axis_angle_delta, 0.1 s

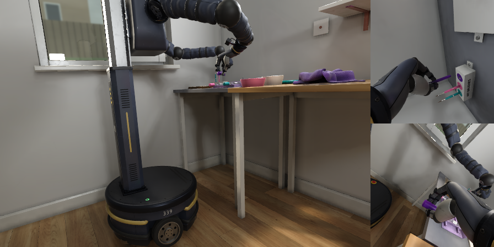R 409 -158 869, -6 32 -95, -19 93 33, 14, tips 15 30 124, 24 59 126, 6 59 125, -10 43 55, -22 42 51. L 744 266 920, 19 85 -49, -97 24 5, 0, tips 16 -38 125, 16 -56 126, 7 -45 62, -10 -42 56, -22 -42 51. Base. Camera -304 -1181 807, 41 89 -17, 90 -43 -6

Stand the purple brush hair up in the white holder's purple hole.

right position: 0.0 0.0 0.0; gripper: 0.0; thumb: 0.1 1.2 -0.3; index: 0.0 -0.7 -0.2; middle: 0.0 -0.6 -0.2; ring: 0.0 -0.1 0.1; little: 0.1 -0.1 0.1
left position: 1.0 2.7 -1.5; rotation: 0.65 -0.65 0.40 5.0; gripper: 0.0; thumb: 0.2 -0.8 -0.2; index: 0.1 0.9 -0.3; middle: 0.0 0.1 0.1; ring: 0.0 0.0 0.0; little: 0.1 0.1 0.1
base: 0.0 0.0 0.0
